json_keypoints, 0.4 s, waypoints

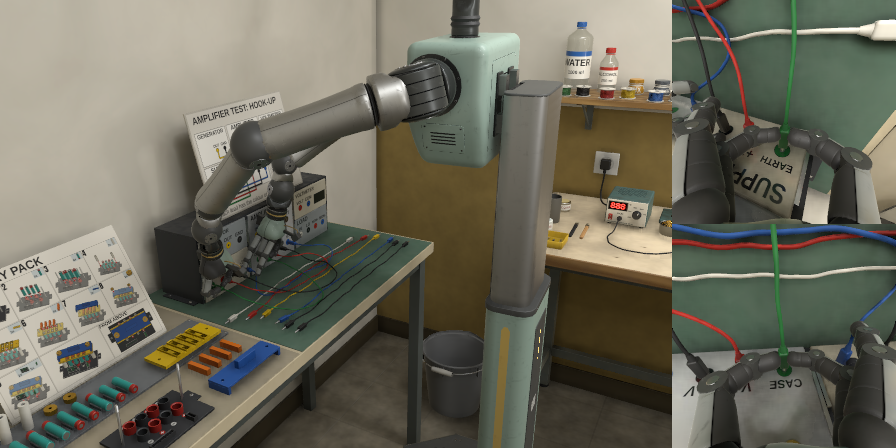R 622 38 44, 24 7 -97, -2 100 6, 5, tips 0 -12 129, 23 80 144, 0 11 130, -23 82 143. L 633 244 38, 20 -35 -92, 9 94 -34, 5, tips 0 13 128, 23 -78 146, 0 -10 130, -23 -78 145. Base. Camera -407 1434 815, 46 -81 -36, -88 -48 -3
{"right": {"points": [593.3, 29.7, 160.6, 622.3, 24.9, 43.5, 621.7, 50.1, 45.1], "thumb": [0.0, -12.4, 129.1], "index": [23.0, 79.9, 144.2], "middle": [0.0, 10.6, 129.9], "ring": [-23.0, 82.3, 142.6]}, "left": {"points": [609.8, 285.4, 148.3, 634.4, 255.7, 33.9, 632.1, 231.8, 42.5], "thumb": [0.0, 12.8, 128.2], "index": [23.0, -77.8, 145.5], "middle": [0.0, -10.3, 130.4], "ring": [-23.0, -78.4, 144.8]}, "base": [0.0, 0.0, 0.000]}

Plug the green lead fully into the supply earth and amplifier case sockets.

{"right": {"points": [598.7, 30.3, 157.9, 627.7, 26.2, 41.1, 627.4, 46.2, 42.0], "thumb": [0.0, 6.6, 115.1], "index": [23.0, 78.0, 145.6], "middle": [0.0, -17.4, 107.9], "ring": [-23.0, 77.2, 145.2]}, "left": {"points": [613.9, 285.9, 148.6, 639.5, 252.8, 35.7, 637.5, 234.1, 42.5], "thumb": [0.0, -4.3, 116.2], "index": [23.0, -77.1, 145.6], "middle": [0.0, 17.6, 107.4], "ring": [-23.0, -78.2, 145.2]}, "base": [0.4, 0.1, 0.000]}
